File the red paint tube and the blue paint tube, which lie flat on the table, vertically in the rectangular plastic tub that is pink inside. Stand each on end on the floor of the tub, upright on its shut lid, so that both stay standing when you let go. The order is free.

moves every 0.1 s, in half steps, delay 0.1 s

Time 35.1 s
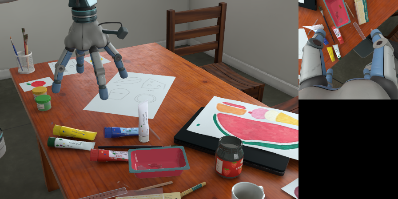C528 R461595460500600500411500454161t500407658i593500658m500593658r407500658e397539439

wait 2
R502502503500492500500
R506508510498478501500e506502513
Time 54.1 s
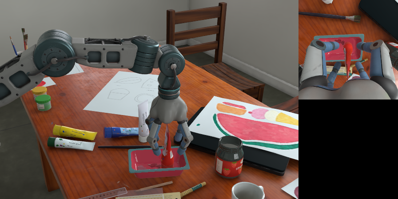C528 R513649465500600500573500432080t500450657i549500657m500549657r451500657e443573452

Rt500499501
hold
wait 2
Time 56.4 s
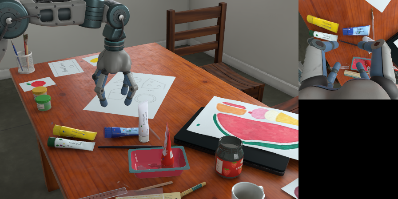C528 R470626503494600498585504447083t500449658i550500657m500551657r450500657e412555469

R496498524
hold
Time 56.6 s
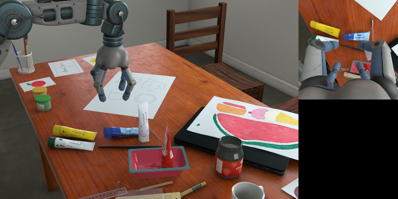C528 R469626508494600498585504448083t500449658i550500657m500551657r450500657e413556471

hold
hold
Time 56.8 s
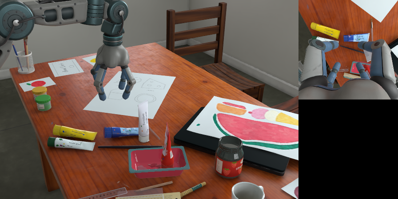C528 R469626508494600498585505448083t500449658i550500657m500551657r450500657e413556470

hold
R499518503
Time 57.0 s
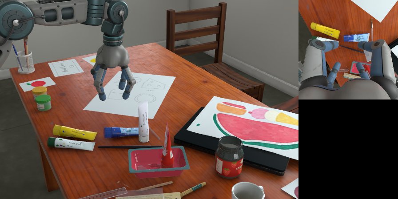C528 R469626508494600499585505448083t500449658i550500657m500551657r450500657e413556470

R499542506500498500500
R496570509
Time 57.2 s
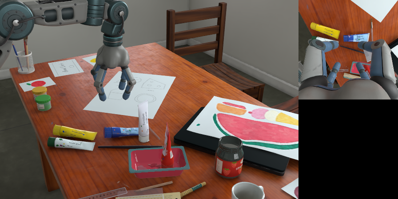C528 R469629508493600499585505448083t500449658i550500657m500551657r450500657e413557471

R496588512
R496600512
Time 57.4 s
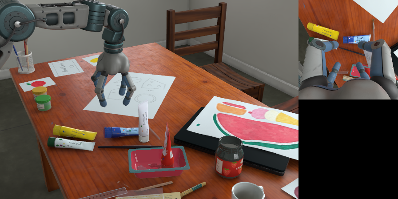C528 R469637509493600498586505449083t500449658i550500657m500551657r450500657e414559473

R498604511500498500500
R496600509
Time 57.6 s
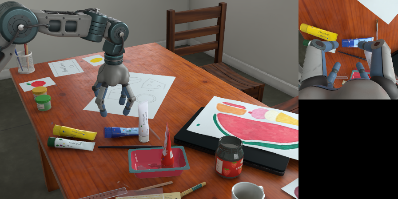C528 R468651511493600498586505449083t500449658i550500657m500551657r450500657e415563475

R498590508
R493570512
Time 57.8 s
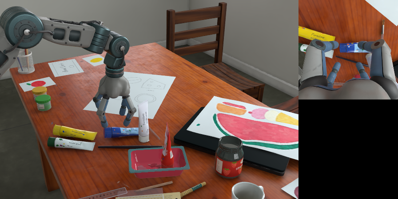C528 R468658512493600498586505449083t500449658i550500657m500551657r450500657e417566477

R490550521
R485526533
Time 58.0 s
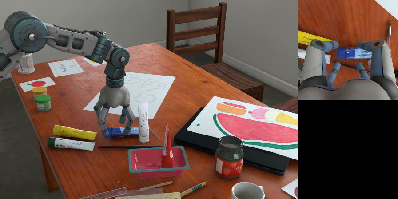C528 R468665513493600498586505449083t500449658i550500657m500551657r450500657e418569479

R483508540
R483500540
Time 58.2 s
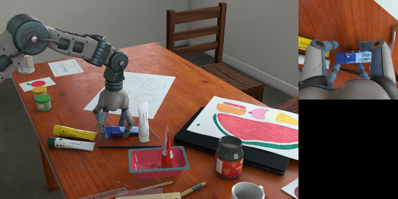C528 R466668517493600498586505449083t500449658i550500657m500551657r450500657e418570481

R484498534500500500500
R495500518499498506500
